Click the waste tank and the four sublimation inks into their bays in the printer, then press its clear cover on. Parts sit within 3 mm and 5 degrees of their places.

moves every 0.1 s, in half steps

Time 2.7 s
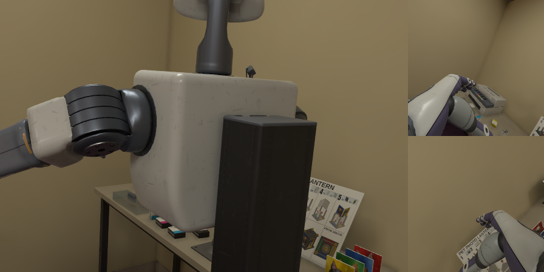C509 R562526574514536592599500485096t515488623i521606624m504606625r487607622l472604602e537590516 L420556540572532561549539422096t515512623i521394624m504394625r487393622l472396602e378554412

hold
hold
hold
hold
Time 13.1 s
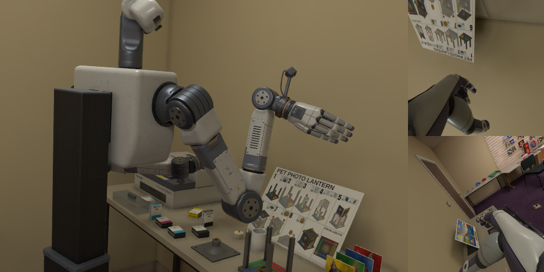C509 R596526510593536509510500400096t515488623i521606624m504606625r487607622l472604602e535590520 L523578648532453582408466517044t515494625i515413625m506456574r490460566l478461560e405587624

L491546492459494488500
L491548489459492488500e502520472
L492548485460492490500
L491548483461492488500
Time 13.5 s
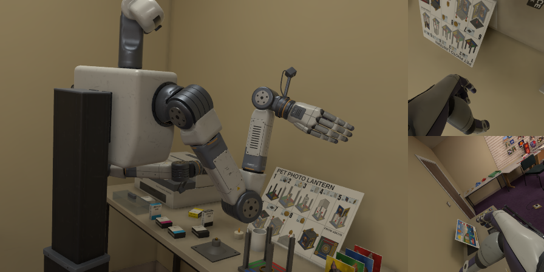C509 R596526510593536509510500400096t515488623i521606624m504606625r487607622l472604602e535590520 L521588646525475593405477520044t515494625i515413625m506456574r490460566l478461560e405591618

L491550480461492488500
L490550479459490488500
L491548478459490488500
L488550475460488490500
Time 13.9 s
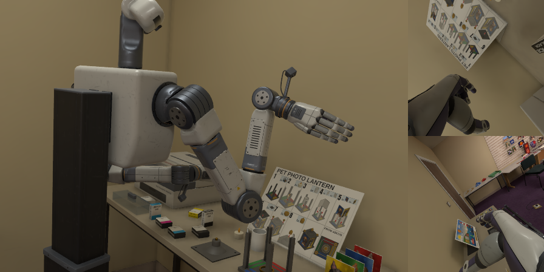C509 R596526510593536509510500400096t515488623i521606624m504606625r487607622l472604602e535590520 L519598642518500598402490518044t515494625i515413625m506456574r490460566l478461560e405595611

L489550473460488490500
L488548472460488490500
L489548471460488490500
L489548468462486491500e503514465
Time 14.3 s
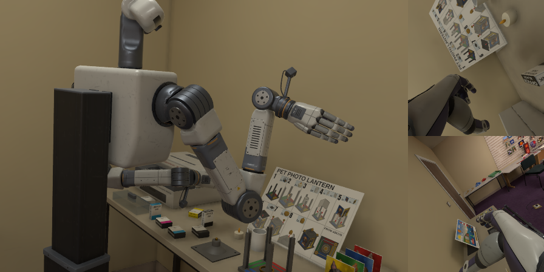C509 R596526510593536509510500400096t515488623i521606624m504606625r487607622l472604602e535590520 L516608637511524596401501511044t515494625i515413625m506456574r490460566l478461560e405599603

L489546468462486491500
L489544468462484491500
L489542468462484491500
L489540468462484491500
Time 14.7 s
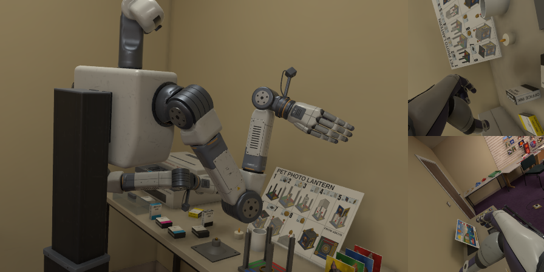C509 R596526510593536509510500400096t515488623i521606624m504606625r487607622l472604602e535590520 L514618630504548588400508500044t515494625i515413625m506456574r490460566l478461560e406601595

L489540468462484491500
L489538471463482493500
L489538471462480494500
L491534472463480495500
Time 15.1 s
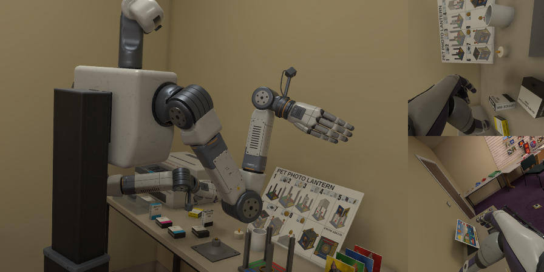C509 R596526510593536509510500400096t515488623i521606624m504606625r487607622l472604602e535590520 L511626624497568573402511485044t515494625i515413625m506456574r490460566l478461560e407603588

L491532472463480495500e508502480
L491532475463480495500e507500501
L490530482463480495500e507498507
L491528486466480498500e509498508
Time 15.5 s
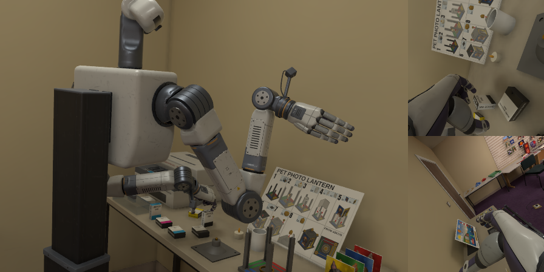C509 R596526510593536509510500400096t515488623i521606624m504606625r487607622l472604602e535590520 L509633619491584553405509470044t515494625i515413625m506456574r490460566l478461560e408603586

L495522490472482498500e510496512
L497518492476484499500e510498512
L496516496479488499500e507498510
L497512497482490499500e506498511
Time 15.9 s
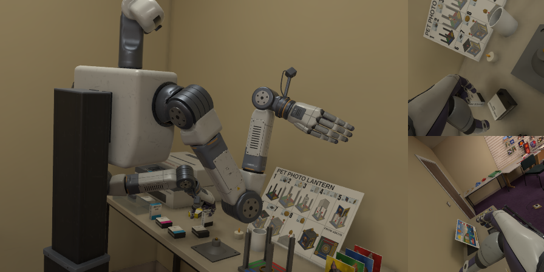C509 R597526510593536509510500400096t515488623i521606624m504606625r487607622l472604602e535590520 L508637617487592538408503460044t515494625i515413625m506456574r490460566l478461560e410603587

L497512500484490499500e505496515
L497512500484490499500e506496514
Le503498508
hold
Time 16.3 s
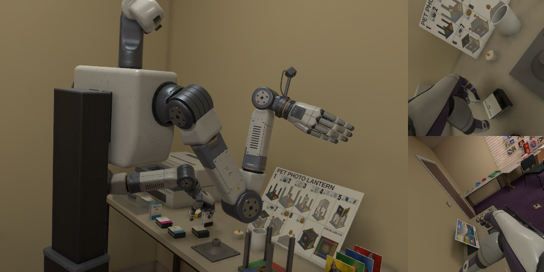C509 R596526511593536509510500400096t515488623i521606624m504606625r487607622l472604602e535590520 L508639617485594529411500455044t515494625i515413625m506456574r490460566l478461560e411602590

hold
L501500499500500500500
hold
L499512501
L496532507
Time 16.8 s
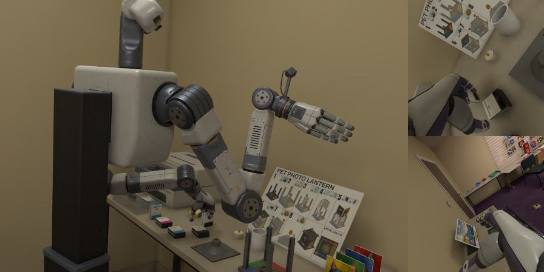C509 R597526510593536509510500400096t515488623i521606624m504606625r487607622l472604602e535590520 L508640616485595529411500455044t515494625i515413625m506456574r490460566l478461560e411602590

L493550510
L493554510
L496548507t500497499i500505500
L497538506
